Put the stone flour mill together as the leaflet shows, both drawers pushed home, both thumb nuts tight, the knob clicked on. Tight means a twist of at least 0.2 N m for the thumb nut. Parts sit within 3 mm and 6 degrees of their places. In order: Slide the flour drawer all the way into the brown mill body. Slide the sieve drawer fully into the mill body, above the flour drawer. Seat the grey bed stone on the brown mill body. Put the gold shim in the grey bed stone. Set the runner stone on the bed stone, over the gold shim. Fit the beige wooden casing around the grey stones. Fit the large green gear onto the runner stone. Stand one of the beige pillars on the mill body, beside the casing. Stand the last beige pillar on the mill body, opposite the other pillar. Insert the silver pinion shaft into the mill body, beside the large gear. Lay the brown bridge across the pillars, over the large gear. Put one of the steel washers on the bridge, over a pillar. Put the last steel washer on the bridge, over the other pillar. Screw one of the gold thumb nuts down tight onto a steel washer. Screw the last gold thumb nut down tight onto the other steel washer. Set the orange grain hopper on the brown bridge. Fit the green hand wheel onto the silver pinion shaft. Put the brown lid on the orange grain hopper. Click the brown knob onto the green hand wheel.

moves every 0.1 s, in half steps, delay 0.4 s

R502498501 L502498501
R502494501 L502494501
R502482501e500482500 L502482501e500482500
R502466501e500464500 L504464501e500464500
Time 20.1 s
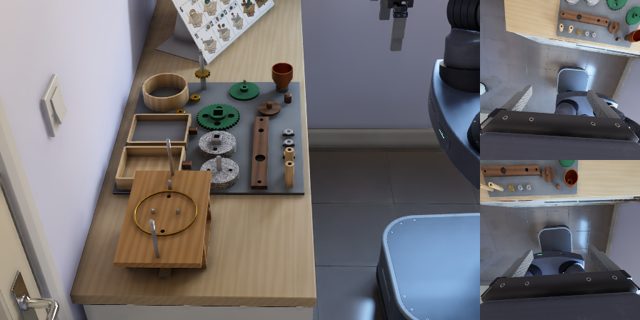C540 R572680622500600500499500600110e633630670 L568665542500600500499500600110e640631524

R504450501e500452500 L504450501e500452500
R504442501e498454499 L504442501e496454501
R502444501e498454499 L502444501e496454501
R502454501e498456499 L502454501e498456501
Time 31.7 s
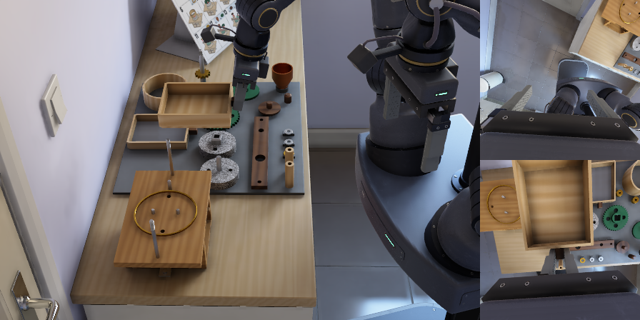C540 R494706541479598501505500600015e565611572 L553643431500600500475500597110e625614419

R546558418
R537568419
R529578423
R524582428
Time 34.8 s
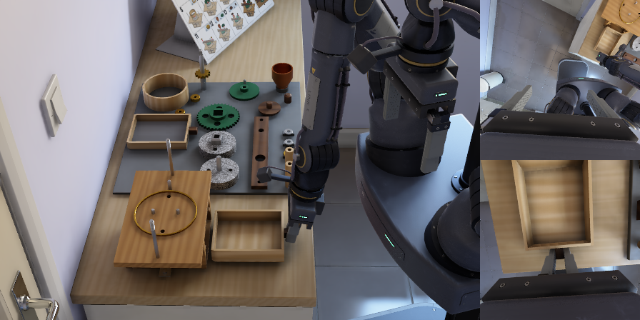C540 R517758495480598501504500600015e538625510 L553644431500600500475500597110e624614419

R491498502
R491498502
R491496502
R493496502
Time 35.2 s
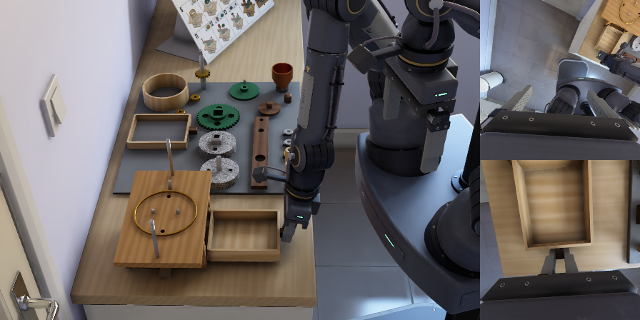C540 R515758496480598501505500600015e536625512 L553644431500600500475500597110e625614419

hold
hold
hold
R482498503
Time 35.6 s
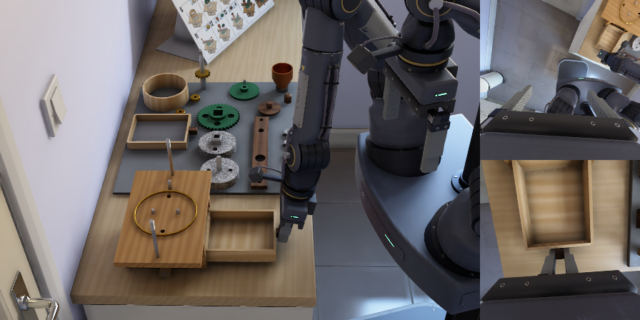C540 R513758496480598501505500600015e534625513 L553644431500600500475500597110e625614419

R459498504
R436500506
R423500506
R417498506
R413496505
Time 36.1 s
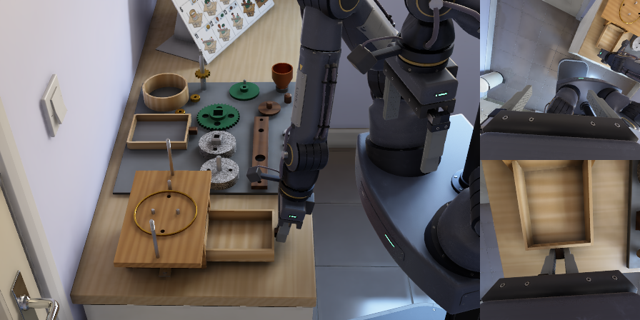C540 R512758496480598501504500600015e533625515 L553644431500600500475500597110e624614419

R417498504
R424498504
R443498504
R460498503
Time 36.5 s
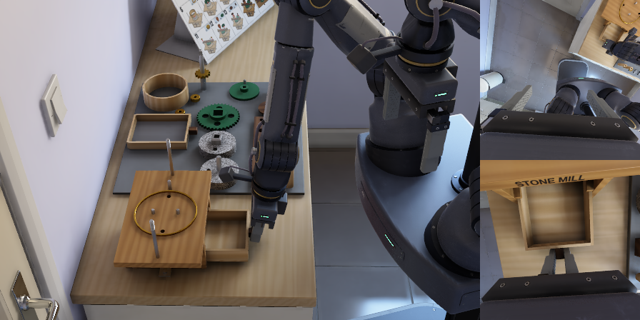C540 R496758496480598501505500600015e523629525 L553644431500600500475500597110e625614419

R472498502
R479498502
R483498501
R489498501
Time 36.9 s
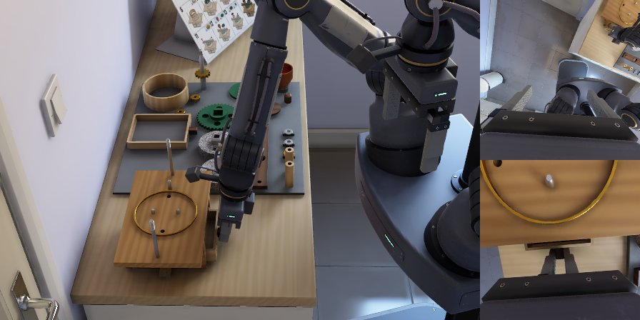C540 R481758497480598501505500600015e515634532 L553644431500600500475500597110e625614419

R493498502
hold
hold
hold
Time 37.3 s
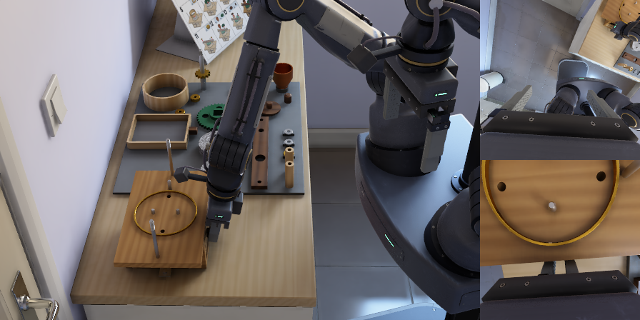C540 R476758497480598501504500600015e513636534 L553644431500600500475500597110e625614419

R499498502500500500510
R499498502500500500509
hold
hold
hold
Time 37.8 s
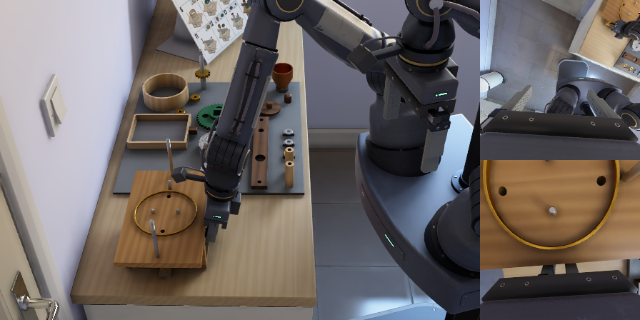C540 R475758497480598501505500600015e513637534 L553644431500600500475500597110e625614419

hold
R506490502e501496511
R515474500
R523452501
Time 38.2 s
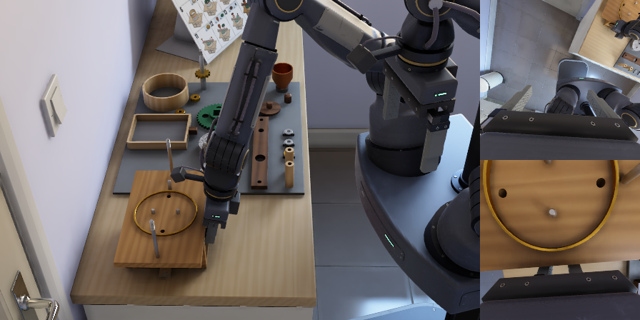C540 R475758497480598501505500600024e513637534 L553644431500600500475500597110e625614419

R530434498
R525422514
R509418540501500496500
R491430572500500494500
R481452597500500494500
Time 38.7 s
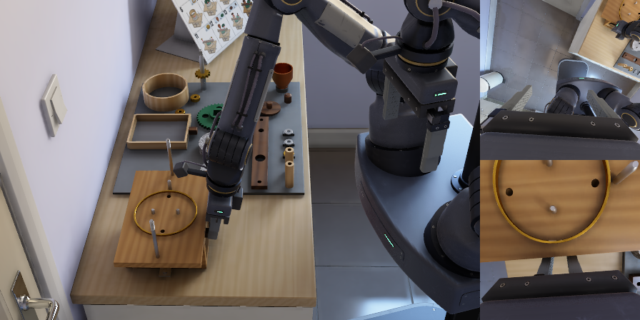C540 R476755497480598501505500600024e515634536 L553644431500600500475500597110e625614419

R481476611500500494506
R480492617500500492500
R479500619500500492500
R478506616500500494500
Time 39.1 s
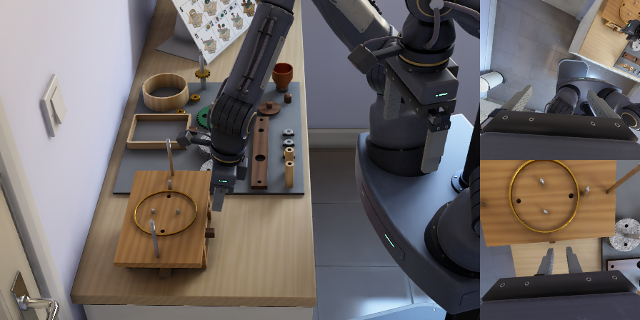C540 R479738505481598501505500600024e524625548 L553644431500600500475500597110e625614419

R478512615500500494500e503516559
R478516616500500494500
R481520613500500494500
R481522613500500494500
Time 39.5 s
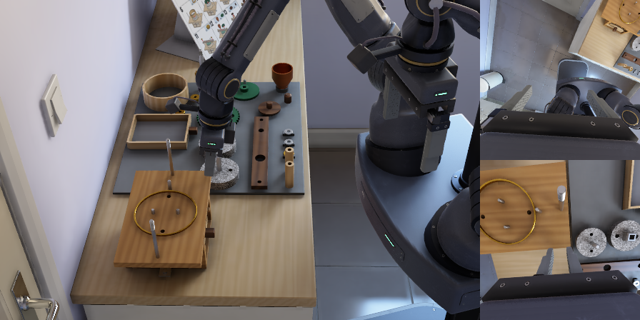C540 R475735525486599501505500600026e528624563 L553644431500600500475500597110e625614419

R480524615500500492500
R479528613500500492500
R481532611502500494500
R482534607502500494500
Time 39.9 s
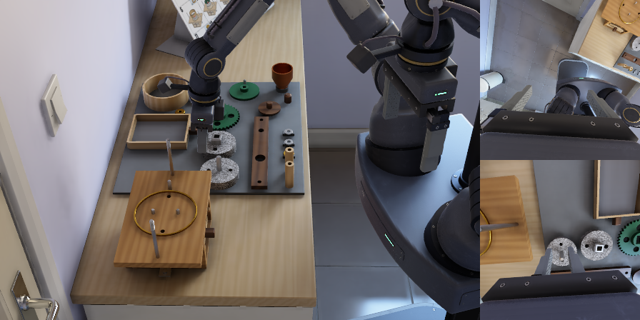C540 R470738548491600500505501600030e528627574 L553643432500600500475500597110e625614419

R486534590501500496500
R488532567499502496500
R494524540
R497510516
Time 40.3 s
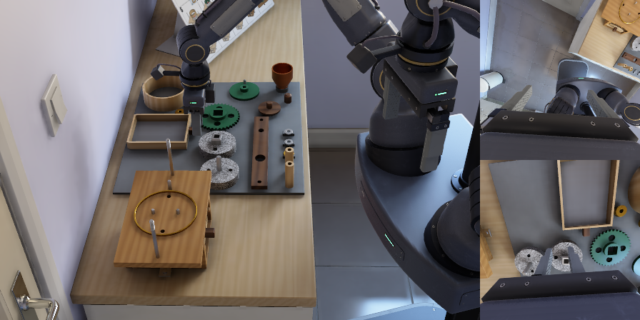C540 R465744575497600500505500600030e526634583 L553643432500600500475500597110e625614419

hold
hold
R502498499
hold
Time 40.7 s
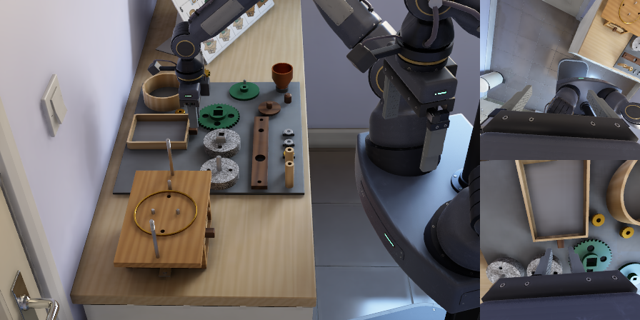C540 R462751589500600499505501600030e522642589 L553643432500600500475500597110e625614419

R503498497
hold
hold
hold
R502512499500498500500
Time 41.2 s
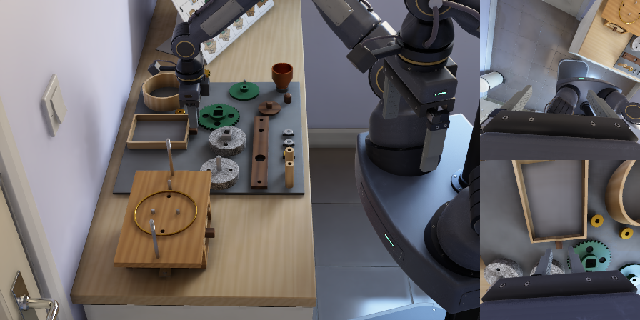C540 R462751590500600500505500600030e522642589 L553643432500600500475500597110e625614419

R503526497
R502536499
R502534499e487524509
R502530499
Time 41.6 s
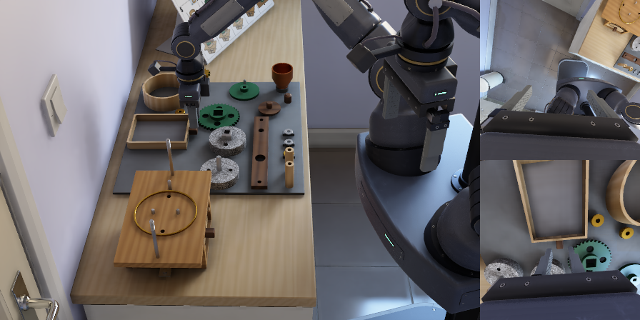C540 R463751589500600500505500600030e522642589 L553643432500600500475500597110e625614419

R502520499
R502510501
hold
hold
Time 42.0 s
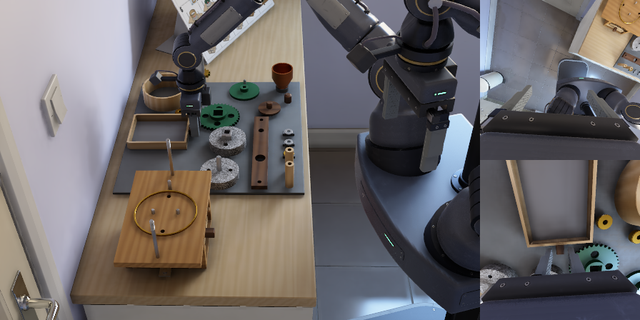C540 R463759589500600500504500600030e520645589 L553643432500600500475500597110e625614419

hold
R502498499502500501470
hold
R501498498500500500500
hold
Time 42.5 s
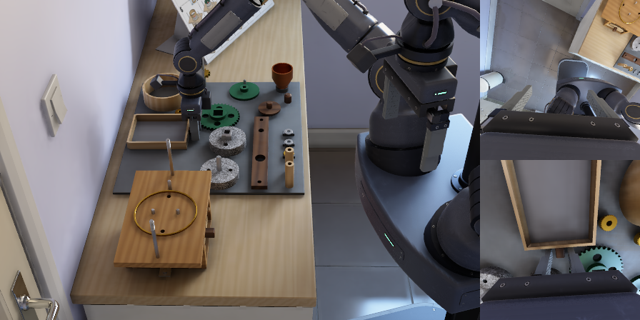C540 R463761589500600500504500600030e519647590 L553643432500600500475500597110e625614419

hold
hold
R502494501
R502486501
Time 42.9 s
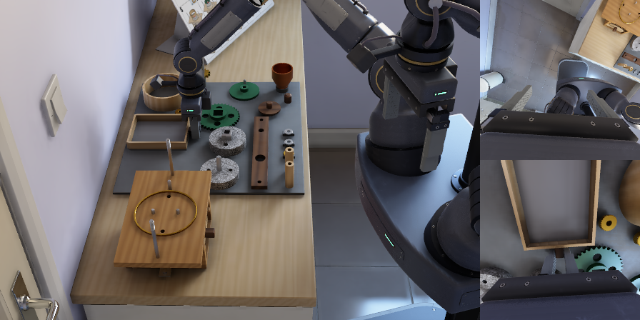C540 R463761589500600500504500600016e519647590 L553643432500600500475500597110e625614419

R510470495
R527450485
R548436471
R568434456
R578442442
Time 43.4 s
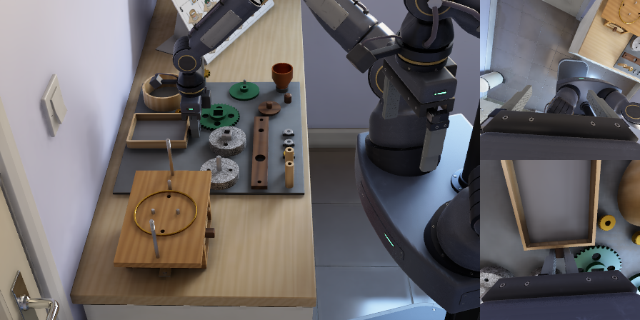C540 R463760589500600500504500600015e519647590 L553643432500600500475500597110e625614419

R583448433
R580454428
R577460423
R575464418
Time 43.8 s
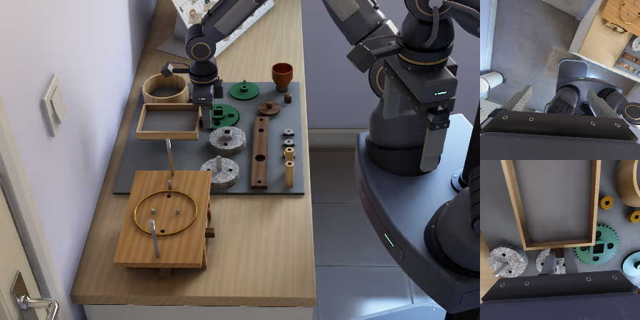C540 R471749584500600500504500600015e527636587 L553643432500600500475500597110e625614419

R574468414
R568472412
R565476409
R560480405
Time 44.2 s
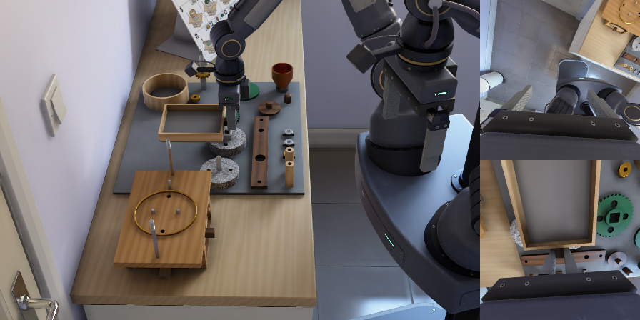C540 R489739567500600500504500600015e539623581 L553643432500600500475500597110e624614419

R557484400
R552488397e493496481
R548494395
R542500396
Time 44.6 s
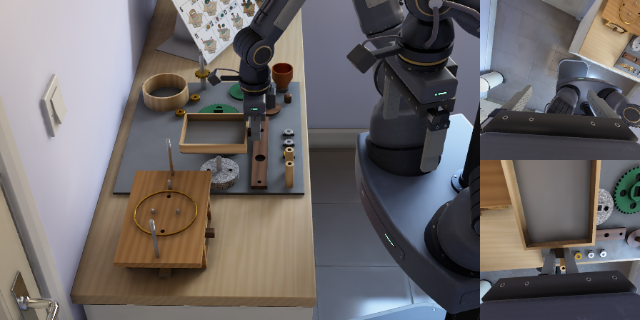C540 R502734549500600500505500600015e547617576 L553643431500600500475500597110e624614419

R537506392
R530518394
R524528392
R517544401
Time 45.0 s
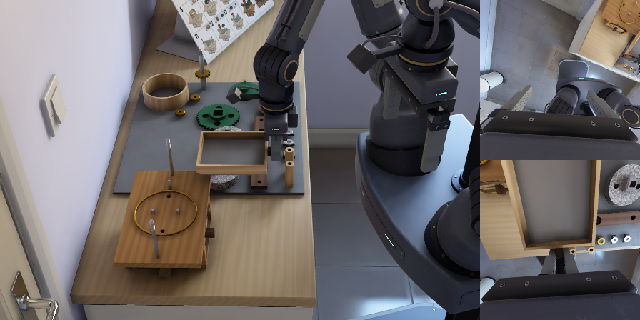C540 R513732528500600501504499600015e546616571 L553643431500600500475500597110e624614419

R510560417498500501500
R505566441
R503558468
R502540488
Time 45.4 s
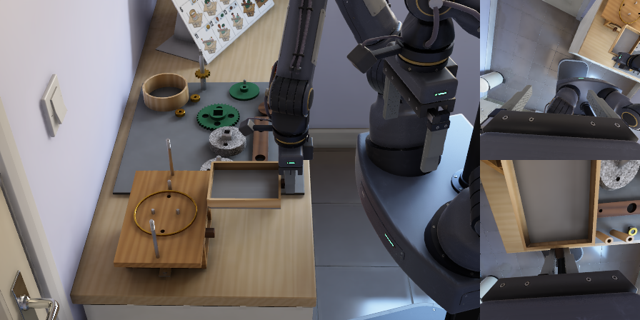C540 R518736506500600501504499600015e534618558 L553643431500600500475500597110e624614419

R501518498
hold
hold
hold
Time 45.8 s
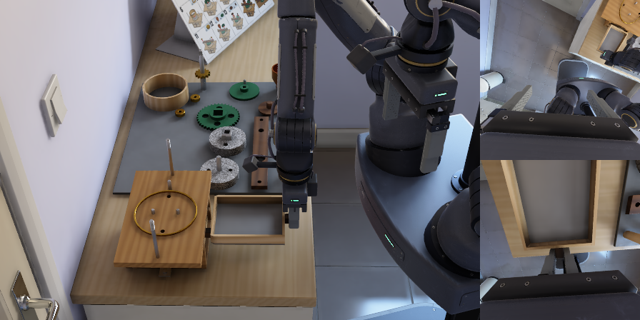C540 R519749495500600500504500600015e523625541 L553644431500600500475500597110e624614419

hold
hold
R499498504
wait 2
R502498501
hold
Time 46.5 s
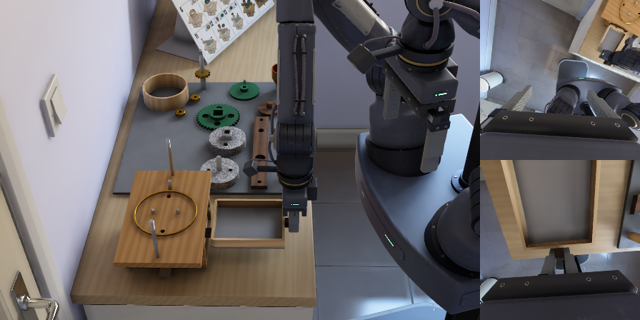C540 R519750495500600500504500600015e522627539 L553644431500600500475500597110e625614419

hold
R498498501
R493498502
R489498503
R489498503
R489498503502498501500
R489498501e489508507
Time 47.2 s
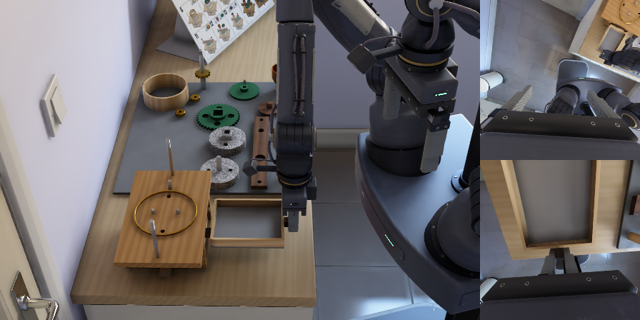C540 R519750495500600500504500600015e522627539 L553644431500600500475500597110e625614419

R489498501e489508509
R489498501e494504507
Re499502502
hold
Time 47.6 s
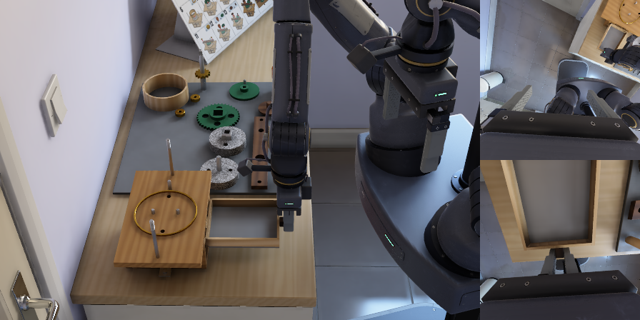C540 R516750496500600500504500600015e521627540 L553644431500600500475500597110e625614419

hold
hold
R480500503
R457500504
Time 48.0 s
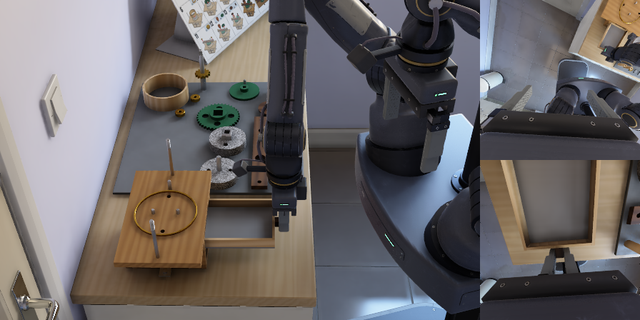C540 R514750496500600500503500600015e520628541 L553644431500600500475500597110e625614419

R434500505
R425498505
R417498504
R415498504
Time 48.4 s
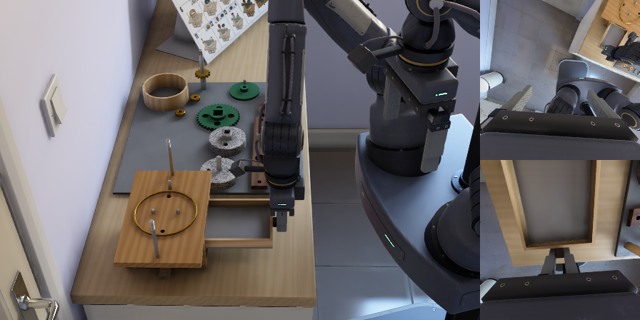C540 R511750496500600500503500600015e519629542 L553643431500600500475500597110e625614419

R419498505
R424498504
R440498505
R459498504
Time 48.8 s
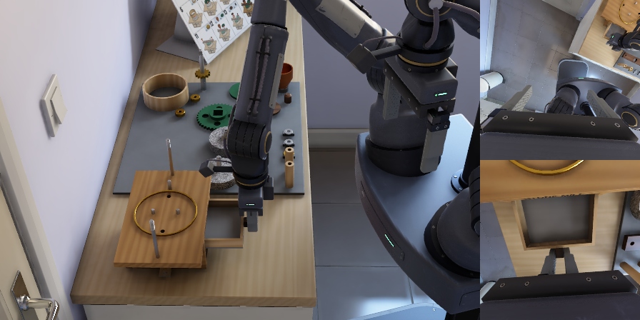C540 R496750496501600500503500600015e515633545 L553644431500600500475500597110e625614419

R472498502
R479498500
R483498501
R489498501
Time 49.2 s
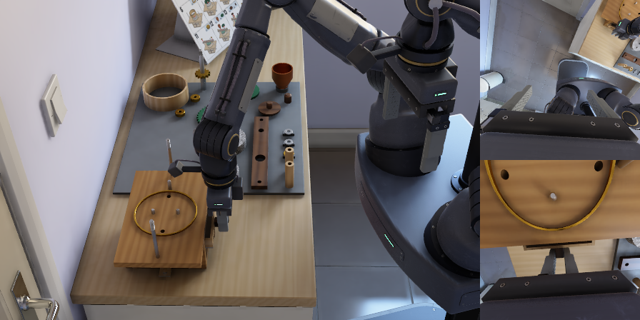C540 R481750497501600500503500600015e510638547 L553644431500600500475500597110e625614419

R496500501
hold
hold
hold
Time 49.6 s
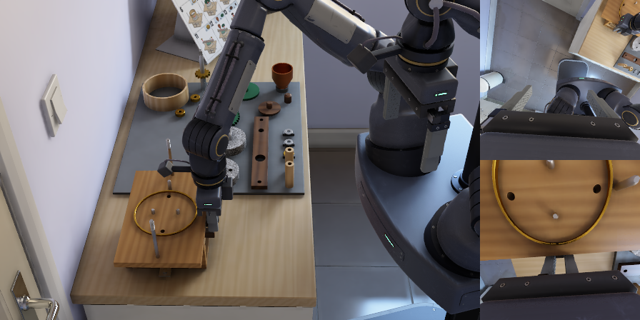C540 R477750497500600500503499600015e509640547 L553644431500600500475500597110e625614419

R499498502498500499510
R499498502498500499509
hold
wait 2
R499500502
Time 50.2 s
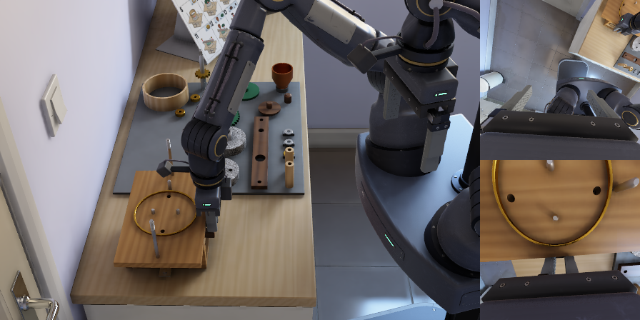C540 R477750497501600500504500600015e509641547 L553644431500600500475500597110e625614419

R504490501
R510474501
R521452500e520472516
R531434501e531462522
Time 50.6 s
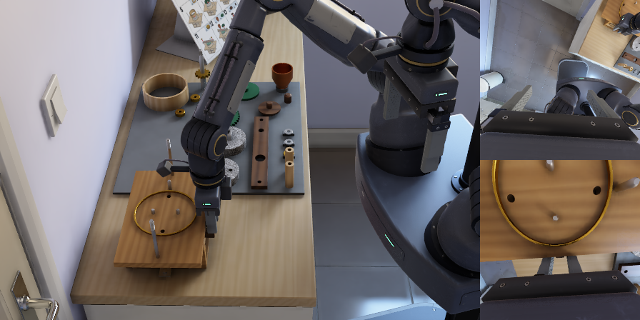C540 R477750497501600500504500600024e509641547 L553644431500600500475500597110e625614419

R526428516e537458530
R515432542e541460544
R501452573500502500506e540470556
R497478593e535480558
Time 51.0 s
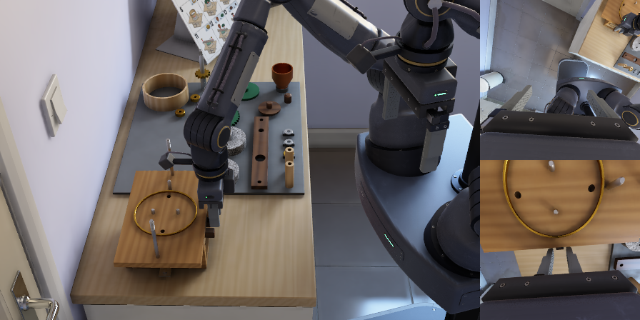C540 R479744497500600500504500600024e511638549 L553643431500600500475500597110e625614419

R496496603
R494506603
R494514605
R497520601
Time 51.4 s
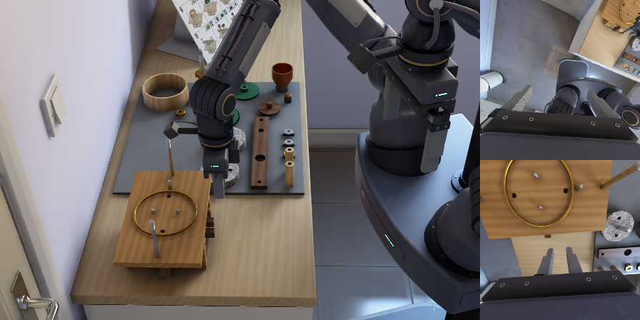C540 R481732507500600500504500600024e519630557 L553644431500600500475500597110e625614419

R496524597
R495526593
R496526576
R498524556
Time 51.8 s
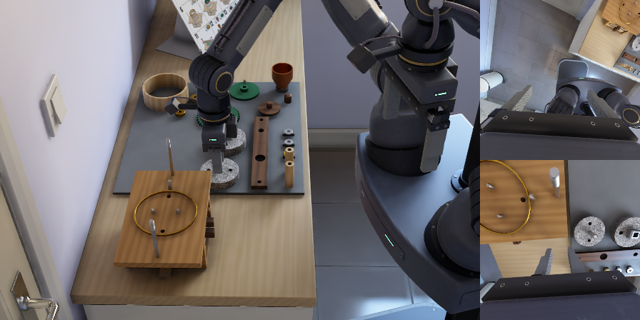C540 R480734526500600500504500600030e525627568 L553643431500600500475500597110e625614419

R500516534
R502506515
R501500502
hold
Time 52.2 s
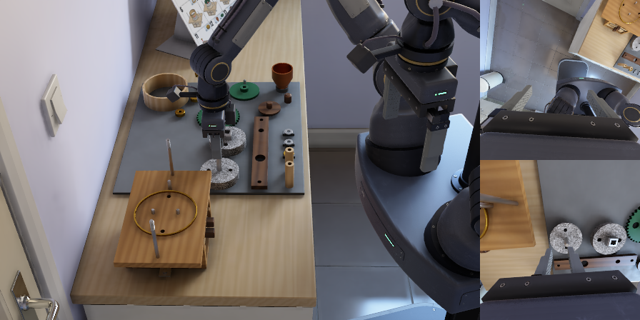C540 R479739544500600499504501600030e528628576 L553643432500600500475500597110e625614419

hold
hold
hold
R502498499
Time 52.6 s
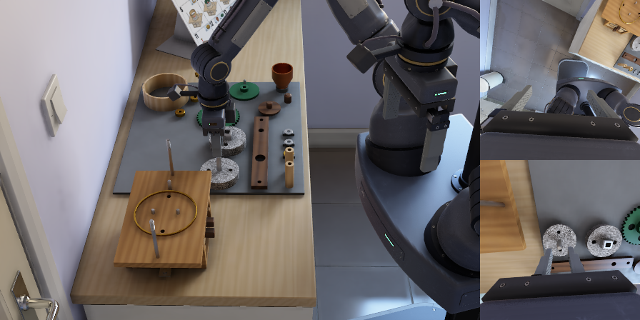C540 R479741549500600500504500600030e528629577 L553643431500600500475500597110e625614419

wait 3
R504518499e490510505
R504536499e478520504
R502550499e471526500
R500550500e470526495
R502542499e474522496
R504532501e482516499
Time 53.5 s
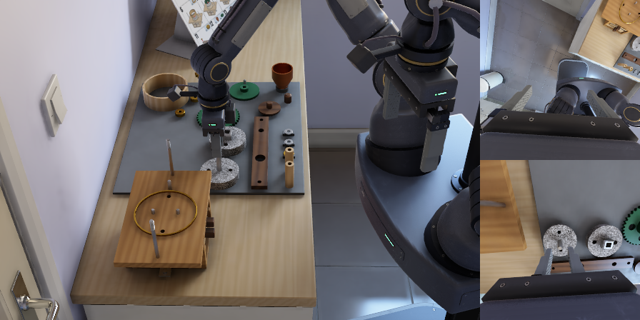C540 R479742548500600500504500600030e527629577 L553643431500600500475500597110e625614419

R502516501
hold
hold
hold
